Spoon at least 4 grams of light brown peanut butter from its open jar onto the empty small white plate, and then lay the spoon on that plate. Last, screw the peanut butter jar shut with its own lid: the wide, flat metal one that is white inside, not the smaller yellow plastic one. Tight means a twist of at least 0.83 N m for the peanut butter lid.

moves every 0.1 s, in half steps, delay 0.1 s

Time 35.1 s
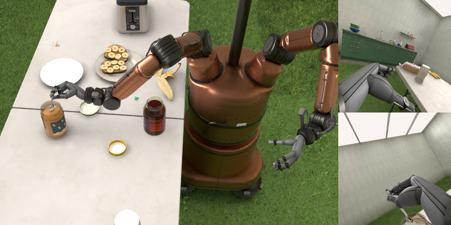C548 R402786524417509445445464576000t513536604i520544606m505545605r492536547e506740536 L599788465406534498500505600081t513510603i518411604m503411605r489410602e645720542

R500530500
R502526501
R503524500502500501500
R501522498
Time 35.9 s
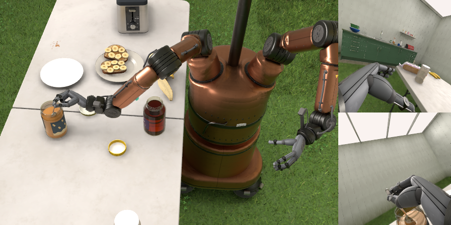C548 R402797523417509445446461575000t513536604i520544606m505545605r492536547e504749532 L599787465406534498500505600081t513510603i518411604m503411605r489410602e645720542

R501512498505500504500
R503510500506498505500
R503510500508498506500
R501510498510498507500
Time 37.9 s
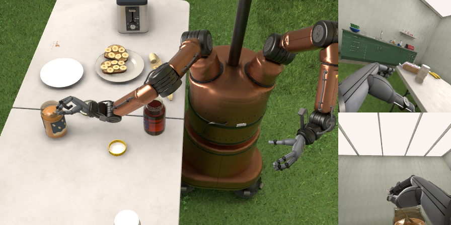C548 R405802520419512443455425548000t513535604i520544605m506544604r492536547e505764527 L599787465406534498500505600081t513510603i518411604m503411605r489410602e645720542

R508492493514498508500i494478487m498481487
R509490492516498509500
R508488489518498509500e513510492
R509486487518496509500e516508492
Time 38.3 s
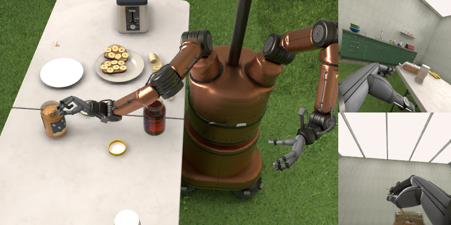C548 R407800518419514443459418539000t513535604i520544605m505544604r492536547e507766525 L599787465406534498500505600081t513510603i518411604m503411605r489410602e645720542

R509484487520496510500
R511482488522498511500
R512480487523498512500
R513476482525498513500
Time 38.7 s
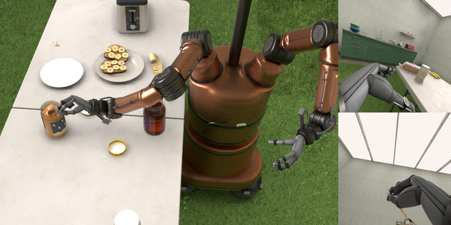C548 R409796515419517444466409522000t513535604i520544605m505544604r492536547e511766524 L599788465406534498500505600081t513510603i518411604m503411605r489410602e645720542

R513474482527498515500
R508482489517498510500
hold
hold
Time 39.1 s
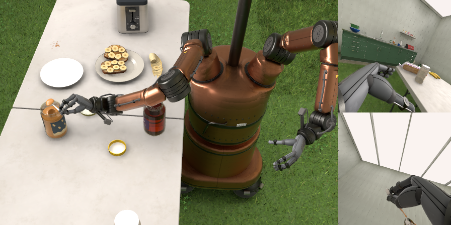C548 R411793512419518445471405512000t513535604i520544605m505544604r492536547e513766523 L599787465406534498500505600081t513510603i518411604m503411605r489410602e645720542

hold
R502500501
hold
hold
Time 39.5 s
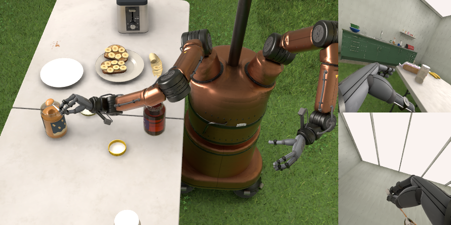C548 R411794513419518445471405512000t513535604i520544605m505544604r492536547e513766523 L599787465406534498500505600081t513510603i518411604m503411605r489410602e645720542

hold
R495484531512504494500
R489472562521510488500
R487472575522510487500
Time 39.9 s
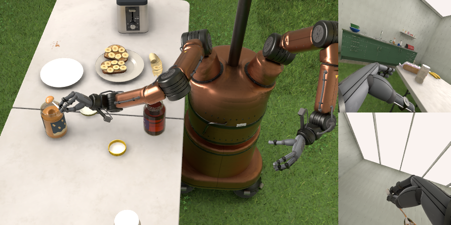C548 R409790521418527450466406505000t513535604i520544605m505544604r492536547e513762524 L599787465406534498500505600081t513510603i518411604m503411605r489410602e645720542

R488480571524506488500e493470510
R487490572525502486500e485480511
R488498578527498487500
R484508585527494487500
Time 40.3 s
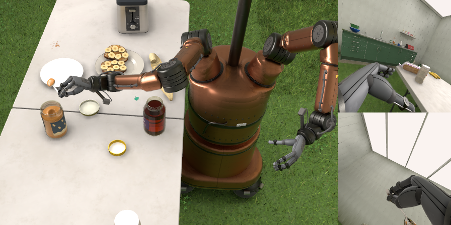C548 R407790537421544457458410487000t513535604i520544605m505544604r492536547e509757527 L599788465406534498500505600081t513510603i518411604m503411605r489410602e645720542

R483516587528492486500
R486520584528490486500
R488520581527490487500e439522529
R486520579527490487500e440526531
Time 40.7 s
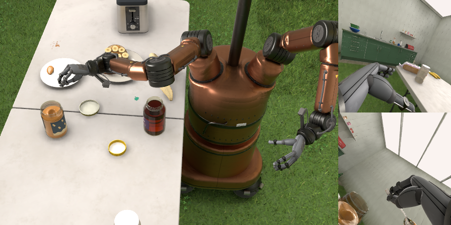C548 R404794553428558462451418469000t513535604i520544605m505544605r492536547e497758532 L599787465406534498500505600081t513510603i518411604m503411605r489410602e645720542

R485520578528488486500e438526537
R485520578527488487500e438526541
R486520577527490487500e441528543
R487520575527490487500e445528544
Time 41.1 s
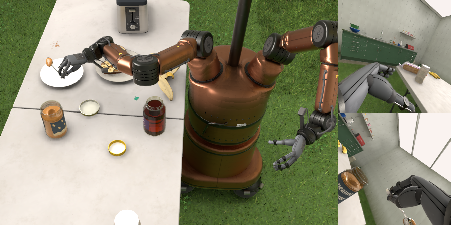C548 R401799570437571469447431450000t513535604i520544605m505544605r492536547e484764541 L599787465406534498500505600081t513510603i518411604m503411605r489410602e645720542

R487520572524490488500
R489518562521490488500
R493514550518492489500
R496512542519492487500
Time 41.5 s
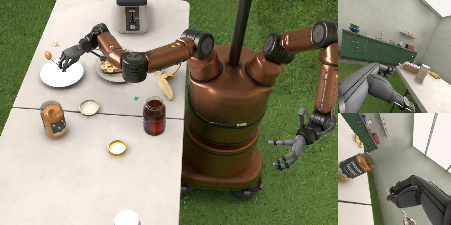C548 R399803584446581477446446436000t513535604i520544605m505544605r492536547e475768550 L599787465406534498500505600081t513510603i518411604m503411605r489410602e645719541

R497512538521490485500e476524529
R500512534520488483500e476518532
R503512530519488481500e481502529
R505508526521486481500e485486527
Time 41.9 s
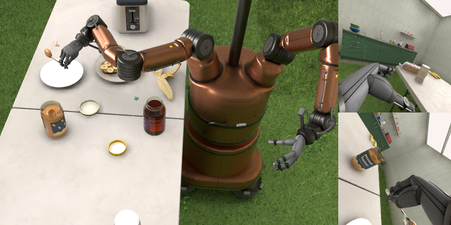C548 R400806592458590486446463425000t513535604i520544605m505544605r492536547e470771556 L599787465406534498500505600081t513510603i518411604m503411605r489410602e645720542

R506510522522486477500e487478528
R509510519523484475500e492474521
R511510515523484475500e493472520
R512508511521484475500e497468518
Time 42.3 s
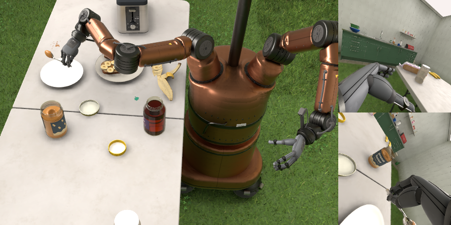C548 R403809597479598499452489413000t513535604i520544605m505544605r492536547e468766561 L599787465406534498500505600081t513510603i518411604m503411605r489410602e645720542

R511510508521486475500e498478513
R510510507521488475500e499482512
R508510506519488477500e496488512
R508512506518486479500e496492512
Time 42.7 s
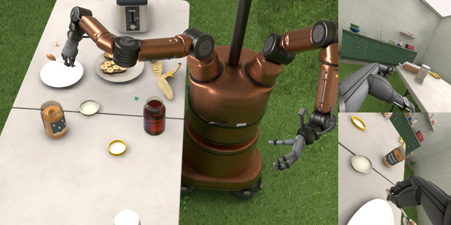C548 R405811599496599512461510409000t513535604i520544605m505544605r492536547e467762564 L599787465406534498500505600081t513510603i518411604m503411605r489410602e645720542

R508512506520486480500e498490509
R508512506520488480500
R508512506520488480500
R506516505518488479500e493512510
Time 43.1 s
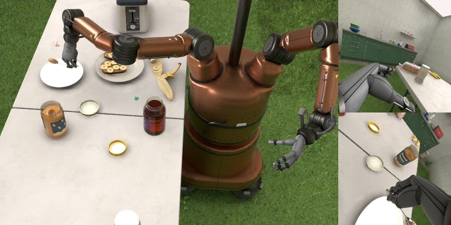C548 R407814600509596527473528408000t513535604i520544605m505544605r492536547e466762566 L599788465406534498500505600081t513510603i518411604m503411605r489410602e645720542

R505516504518488479500e495506511
R504516505519490481500e493512510
R504516505519490481500
R505518504519488481500
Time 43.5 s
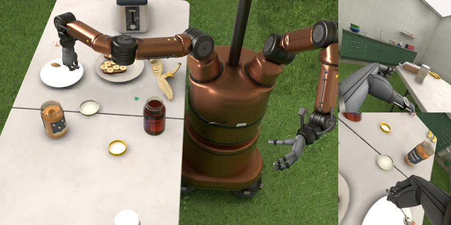C548 R408818602520589541486544411000t513535604i520544605m505544605r492536547e465765568 L599787465406534498500505600081t513510603i518411604m503411605r489410602e645720542

R505520506520488480500
R505522506520488480500
R504522505520488480500e491518516
R504520505521488481500e492516514
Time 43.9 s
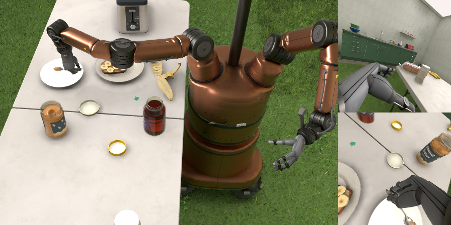C548 R410822603528580554499556417000t513535604i520544605m505544605r492536547e463771571 L599787465406534498500505600081t513510603i518411604m503411605r489410602e645720542

R505518504520490483500
R503512502511494488500
hold
hold
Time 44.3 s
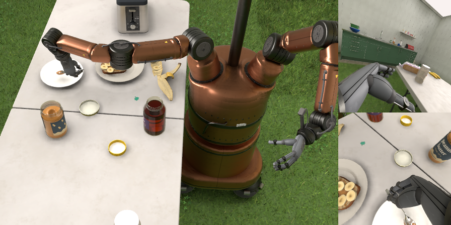C548 R410824604531572562508563423000t513535604i520544605m505544605r492536547e462774573 L599787465406534498500505600081t513510603i518411604m503411605r489410602e645720542

hold
hold
hold
hold
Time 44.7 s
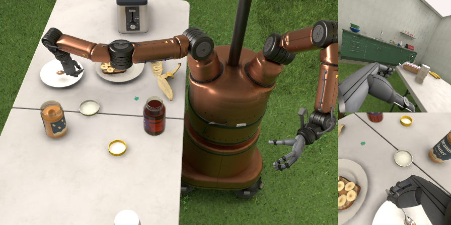C548 R410824604531572562508563423000t513535604i520544605m505544605r492536547e462774573 L599787465406534498500505600081t513510603i518411604m503411605r489410602e645720542

hold
hold
hold
hold
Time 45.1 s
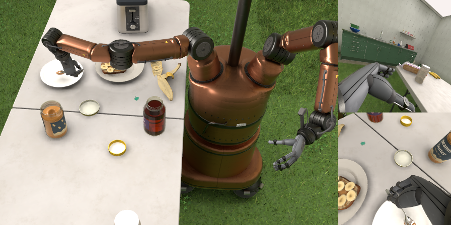C548 R410824604531572562508563423000t513535604i520544605m505544605r492536547e462774573 L599787465406534498500505600081t513510603i518411604m503411605r489410602e645720542

hold
hold
hold
hold
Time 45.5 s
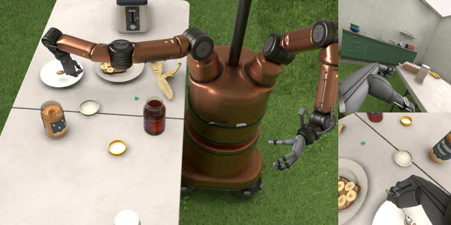C548 R410824604531572562508563423000t513535604i520544605m505544605r492536547e462774573 L599787465406534498500505600081t513510603i518411604m503411605r489410602e645720542

hold
hold
R500508503
R500518507
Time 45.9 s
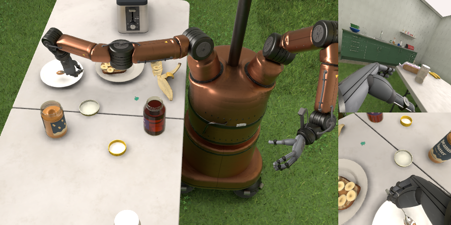C548 R410825604531572562508563423000t513535604i520544605m505544605r492536547e462774573 L599787465406534498500505600081t513510603i518411604m503411605r489410602e645720542

R498522509
R498520509
R499512504500498503500
hold
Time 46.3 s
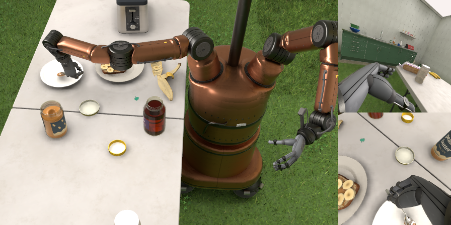C548 R410829606530572562508563423000t513535604i520544605m505544605r492536547e461776574 L599787465406534498500505600081t513510603i518411604m503411605r489410602e645720542

R501498498500500500500
hold
hold
hold
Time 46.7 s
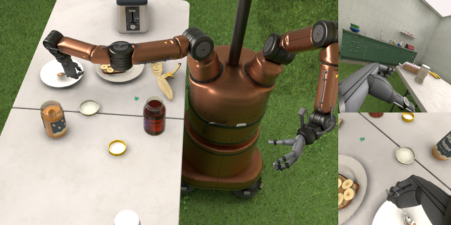C548 R410829606531572562508563423000t513535604i520544605m505544605r492536547e461776574 L599787465406534498500505600081t513510603i518411604m503411605r489410602e645720542

R500502500
R500506500
R500506500
R500506500
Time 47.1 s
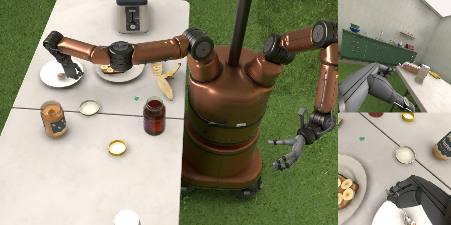C548 R410830606531572562508563423000t513535604i520544605m505544605r492536547e461777574 L599787465406534498500505600081t513510603i518411604m503411605r489410602e645720542

R500506500
R500506500
R499506502
R499506502
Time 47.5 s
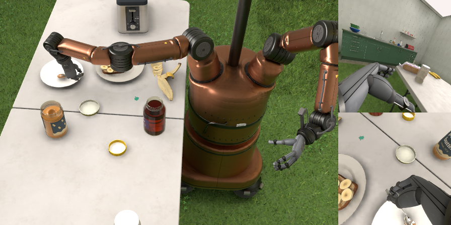C548 R410831606531572562508563423000t513535604i520544605m505544605r492536547e461778574 L599787465406534498500505600081t513510603i518411604m503411605r489410602e645720542

R500506500
R500506500
R500506500t505535476i493477486
R500508500
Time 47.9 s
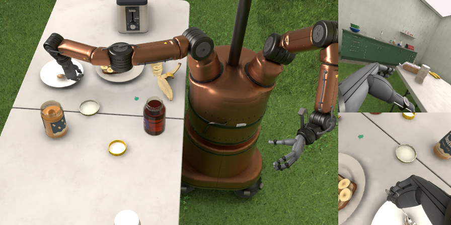C548 R410832606531572562508563423000t513535604i520544605m505544605r492536547e461778574 L599787465406534498500505600081t513510603i518411604m503411605r489410602e645720542

R500508500
R500496500
hold
hold
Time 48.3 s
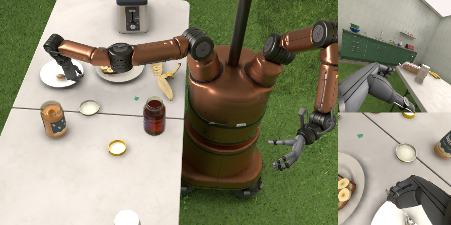C548 R410833606530572562508563423000t513535604i520544605m505544605r492536547e461778574 L599787465406534498500505600081t513510603i518411604m503411605r489410602e645720542

hold
hold
hold
R502500511
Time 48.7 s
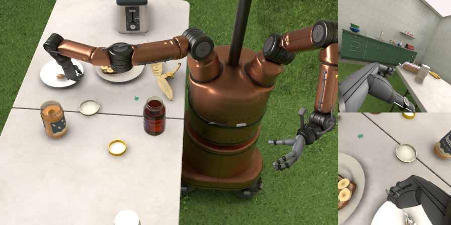C548 R410833606531572562508563423000t513535604i520544605m505544605r492536547e461778574 L599787465406534498500505600081t513510603i518411604m503411605r489410602e645720542

R501500518
R501500523
R501500523
R501498523
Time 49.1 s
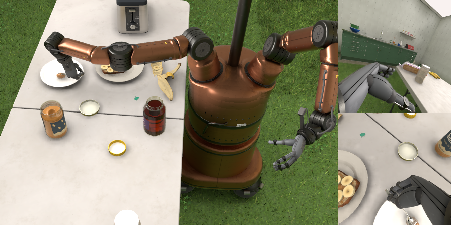C548 R410833610530572562508563423000t513535604i520543605m505544605r492536547e461778576 L599787465406534498500505600081t513510603i518411604m503411605r489410602e645720542

R501498523
R502500524
R502498524
R500488520
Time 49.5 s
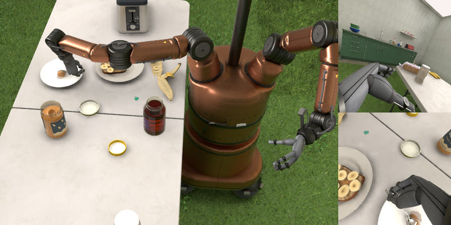C548 R410833615530572562508563423000t513535604i520543605m505544605r492536547e460778578 L599787465406534498500505600081t513510603i518411604m503411605r489410602e645720542

R499478514
R501466513
R500462510
R501474506
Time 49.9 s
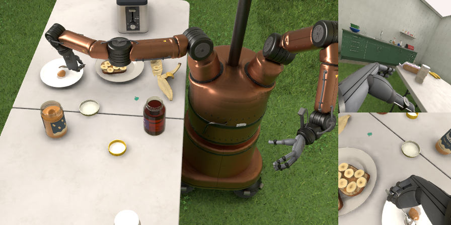C548 R410826618531572562508563423000t513535604i520543605m505544605r492536547e460775580 L599787465406534498500505600081t513510603i518411604m503411605r489410602e645720542

hold
R500498500
hold
hold
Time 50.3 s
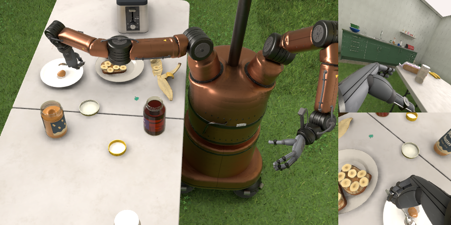C548 R410825618531572562508563423000t513535604i520543605m505544605r492536547e460775580 L599787465406534498500505600081t513510603i518411604m503411605r489410602e645720542

hold
hold
hold
hold
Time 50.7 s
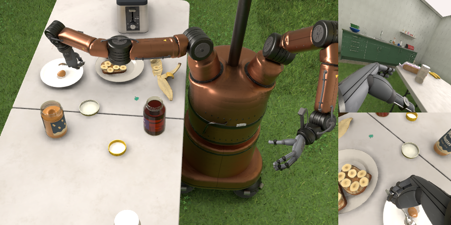C548 R410825618531572562508563423000t513535604i520543605m505544605r492536547e460775580 L599787465406534498500505600081t513510603i518411604m503411605r489410602e645720542

hold
hold
R496502502490504507500
R493504502478510516500
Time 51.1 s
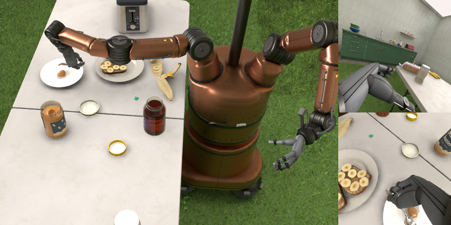C548 R410826618530574560506561421000t513535604i520543605m505544605r492536547e460774581 L599788465406534498500505600081t513510603i518411604m503411605r489410602e645720542

R494502505474512518500
R494502505473510520500
R492506504471508519500
R492506504473508517500
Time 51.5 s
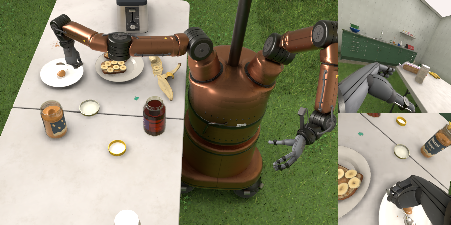C548 R408827618522588541492544410000t513535604i520543605m505544605r492536547e460770583 L599787465406534498500505600081t513510603i518411604m503411605r489410602e645720542

R492504507474510518500
R492504507473510520500
R494506505473510520500
R494506505474510518500
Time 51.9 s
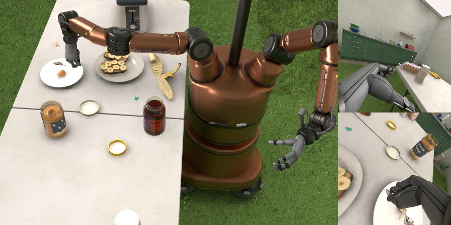C548 R406829619512597521481523405000t513535604i520543605m505544605r492536547e459767586 L599787465406534498500505600081t513510603i518411604m503411605r489410602e645720542

R494506505474510518500
R494506505473510517500
R494508505471510519500e498502523
R494508505470510520500e498506523
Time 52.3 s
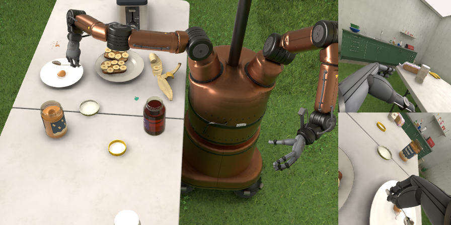C548 R404831619497600498471497404000t513535604i520543605m505544605r492536547e459766591 L599787465406534498500505600081t513510603i518411604m503411605r489410602e645720542

R494510505470510520500e498506526
R494512505473510520500e496508529
R495514504478508516500e497512520
R498514503485506511500
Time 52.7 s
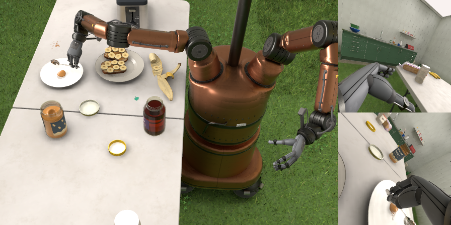C548 R402833619484597481467476409000t513535604i520543605m505544605r492536547e458768597 L599787465406534498500505600081t513510603i518411604m503411605r489410602e645720542

R499518502491504506500
R500522500
R500514500
hold
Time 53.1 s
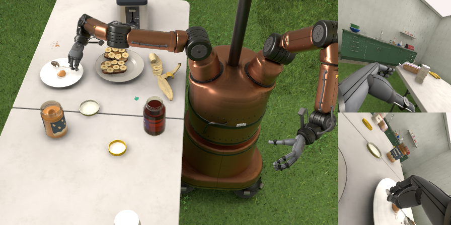C548 R402837619482596478466473410000t513535604i520543605m505544605r492536547e458771598 L599787465406534498500505600081t513510603i518411604m503411605r489410602e645720542

hold
hold
R500500500
hold
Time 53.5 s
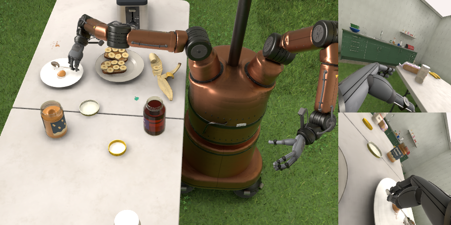C548 R402837619482596478466473410000t513535604i520543605m505544605r492536547e458771598 L599787465406534498500505600081t513510603i518411604m503411605r489410602e645720542

R500504500
R500506500
R500506500t506536477m498482488
R500506500
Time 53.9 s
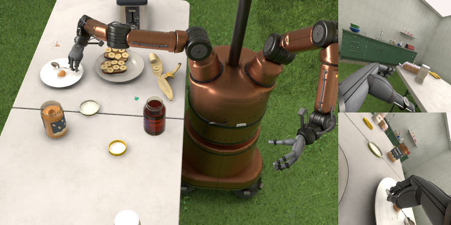C548 R402838619482596478466473410000t513535604i520543605m505544605r492536547e458772598 L599787465406534498500505600081t513510603i518411604m503411605r489410602e645720542

R500506500
R502506501
R502506501
R500506500
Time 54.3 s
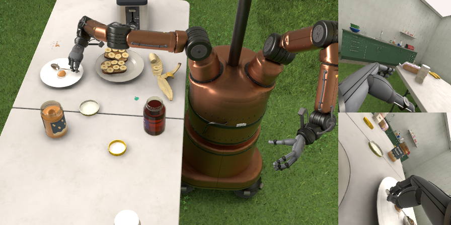C548 R402839619482596478466473410000t513535604i520543605m506544605r492536547e458772598 L599787465406534498500505600081t513510603i518411604m503411605r489410602e645720542

hold
hold
hold
hold
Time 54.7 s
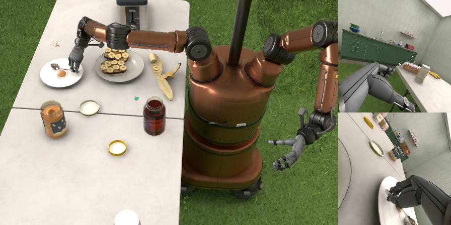C548 R402840619482596478466473410000t513535604i520543605m506544605r492536547e458773599 L599787465406534498500505600081t513510603i518411604m503411605r489410602e645720542

hold
hold
Rt506535478i494478487
Rt503518492i497489495m499491495
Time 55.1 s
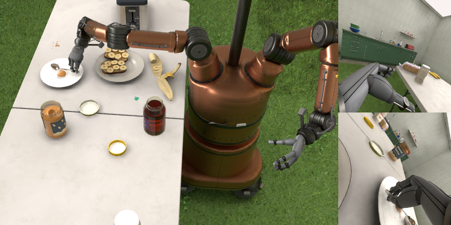C548 R402840619482596478466473410000t513535604i520543605m506544605r492536547e458773599 L599787465406534498500505600081t513510603i518411604m503411605r489410602e645720542

Rt500499500i500501500m500501500
Rt500498500i500502500m500502500
Rt499496500i500504500m500504500
Rt500489500i501512500m500511500r500499503
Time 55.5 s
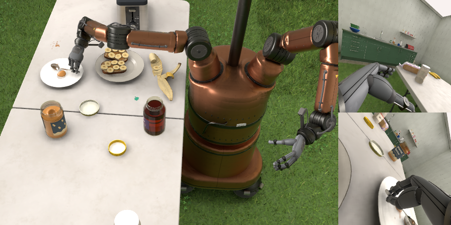C548 R402840619482596478466473410002t513531604i520546605m506547605r492536547e458773599 L599787465406534498500505600081t513510603i518411604m503411605r489410602e645720542

Rt500487500i501514499m499512500r500498505
Rt500491500i499510500m499508500r500498505
Rt500497500i499504500m499503500r500499505
Rr500500504
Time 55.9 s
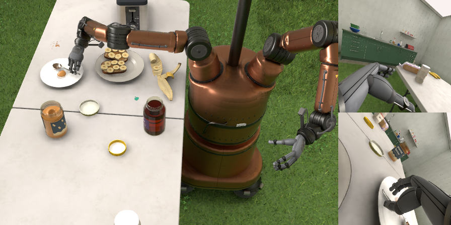C548 R402840619482596478466473410024t513521604i520558605m506557605r492534552e458773599 L599787465406534498500505600081t513510603i518411604m503411605r489410602e645720542

Ri500499500r500500503
Rr500500502
hold
hold
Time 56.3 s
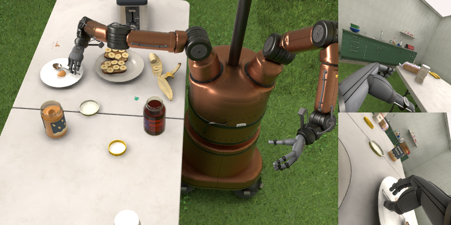C548 R402840619482596478466473410023t513521604i520557605m506557605r492534555e458773599 L599787465406534498500505600081t513510603i518411604m503411605r489410602e645720542

R502484501
R502468501
R502456497
R504448491
